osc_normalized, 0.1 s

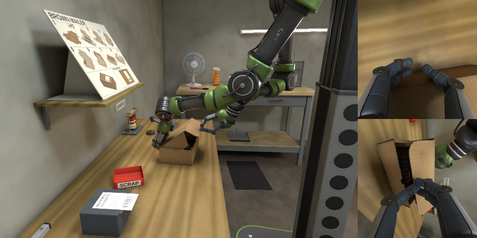R 424 4 149, 87 -1 -49, 49 -1 87, 0, tips 0 -3 144, 12 3 146, -12 3 146. L 632 36 61, 34 -8 -94, -21 -98 1, 20, tips 0 19 145, 12 -18 147, -12 -18 146. Base. Camera 287 1017 498, 23 -93 -28, -97 -24 -1

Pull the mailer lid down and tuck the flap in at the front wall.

[0.028, -0.001, 0.040, -0.004, 0.062, 0.002, 0.60, 0.000, -0.088, 0.006, 0.000, 0.063, 0.000, 0.000, 0.069, 0.000, 0.000, 0.000, 0.000, 0.000, 0.000, 0.000, 0.67, 0.000, 0.000, 0.000, 0.000, 0.000, 0.000, 0.000, 0.000, 0.000, 0.000, 0.000, 0.000]
